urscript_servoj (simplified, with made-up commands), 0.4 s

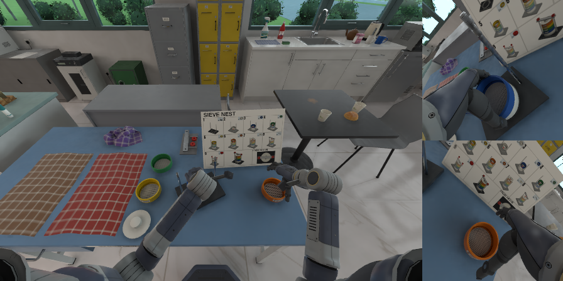R joints 60 11 -40 105 25 -80 -27, 457 -290 882, 0 0 -100, 98 21 0, 96, tips 15 -28 114, 21 121 114, 4 122 115, -13 123 112, -29 119 91. L joints -8 14 -32 98 -23 -89 54, 457 48 871, 0 0 -100, -95 -30 0, 96, tips 15 13 121, 21 -108 122, 4 -105 126, -13 -103 122, -28 -102 103. Torso joints 631. Base. Head 0 45. Camera 114 -1 1494, 71 0 -71, 0 -100 0
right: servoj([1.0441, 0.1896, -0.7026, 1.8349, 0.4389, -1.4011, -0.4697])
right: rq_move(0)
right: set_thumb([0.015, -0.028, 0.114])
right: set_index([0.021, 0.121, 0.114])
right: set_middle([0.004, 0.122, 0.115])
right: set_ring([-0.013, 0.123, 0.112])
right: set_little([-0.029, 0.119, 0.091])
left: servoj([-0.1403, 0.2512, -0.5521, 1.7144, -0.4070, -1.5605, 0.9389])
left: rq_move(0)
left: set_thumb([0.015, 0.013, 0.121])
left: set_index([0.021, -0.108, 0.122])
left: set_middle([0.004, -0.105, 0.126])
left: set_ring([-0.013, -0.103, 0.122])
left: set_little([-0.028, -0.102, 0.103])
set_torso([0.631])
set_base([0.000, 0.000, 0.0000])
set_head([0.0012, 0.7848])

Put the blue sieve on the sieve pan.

right: set_thumb([0.015, -0.027, 0.114])
right: set_index([0.021, 0.121, 0.115])
right: set_little([-0.029, 0.118, 0.091])
left: servoj([-0.1396, 0.2501, -0.5517, 1.7146, -0.4071, -1.5605, 0.9387])
left: set_thumb([0.013, 0.017, 0.119])
left: set_index([0.021, -0.112, 0.119])
left: set_middle([0.004, -0.110, 0.123])
left: set_ring([-0.013, -0.108, 0.121])
left: set_little([-0.028, -0.107, 0.100])
set_head([0.0026, 0.7848])
